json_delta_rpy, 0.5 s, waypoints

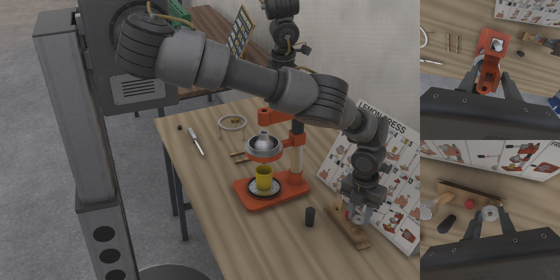R 590 -260 85, 0 0 -100, 58 -82 0, 34. L 462 18 344, 0 0 -100, 10 -99 0, 51. Base. Camera 24 -1080 973, 16 82 -54, 97 -23 -6

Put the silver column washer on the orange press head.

{"right": {"position": {"x": -9.2, "y": 37.6, "z": 88.6}, "rotation": {"roll": 0.2, "pitch": 0.2, "yaw": -5.7}, "grip": 0.00}, "left": {"position": {"x": -1.7, "y": 22.8, "z": 64.0}, "rotation": {"roll": 0.0, "pitch": -0.1, "yaw": 3.1}}, "base": {"forward": -0.1, "left": 0.0, "turn_left": 0.0}}
